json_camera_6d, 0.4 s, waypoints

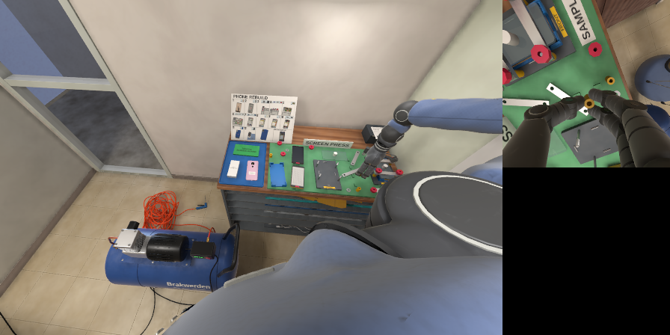R 576 21 964, 1 61 79, -57 65 -49, 4, tips 0 -13 176, 15 13 177, -15 13 178. Base. Head -28 52. Camera 878, -1 -61 -79
{"arm": {"position": [0.576, 0.021, 0.964], "rotation": [0.819, 0.451, -0.354, -0.573, 0.654, -0.494], "gripper": 0.004, "thumb": [0.000, -0.013, 0.176], "index": [0.015, 0.013, 0.177], "middle": [-0.015, 0.013, 0.178]}, "base": [0.000, 0.000, 0.000], "head": [-0.488, 0.907]}

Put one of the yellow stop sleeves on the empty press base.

{"arm": {"position": [0.500, 0.014, 0.947], "rotation": [0.906, 0.332, -0.263, -0.424, 0.721, -0.549], "gripper": 0.000, "thumb": [0.000, -0.005, 0.172], "index": [0.015, 0.007, 0.175], "middle": [-0.015, 0.007, 0.175]}, "base": [0.000, 0.000, 0.000], "head": [-0.487, 0.907]}
